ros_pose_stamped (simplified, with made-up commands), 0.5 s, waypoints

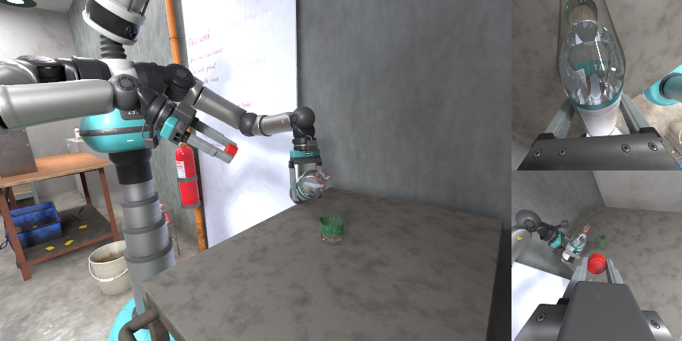R 413 75 1014, 44 69 -58, 50 -72 -48, 33. L 430 342 837, 9 -7 -99, -57 -82 1, 65. Camera 842 -251 1100, -71 66 -24, 70 72 -7
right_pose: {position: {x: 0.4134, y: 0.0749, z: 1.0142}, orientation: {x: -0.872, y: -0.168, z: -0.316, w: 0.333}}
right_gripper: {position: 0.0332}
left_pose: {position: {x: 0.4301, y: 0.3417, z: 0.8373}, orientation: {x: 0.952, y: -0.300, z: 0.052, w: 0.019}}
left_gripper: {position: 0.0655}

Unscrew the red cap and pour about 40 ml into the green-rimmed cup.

right_pose: {position: {x: 0.4131, y: 0.0746, z: 1.0145}, orientation: {x: -0.872, y: -0.168, z: -0.317, w: 0.333}}
right_gripper: {position: 0.0001}
left_pose: {position: {x: 0.4246, y: 0.3655, z: 0.8247}, orientation: {x: 0.955, y: -0.298, z: -0.011, w: -0.007}}
left_gripper: {position: 0.0611}
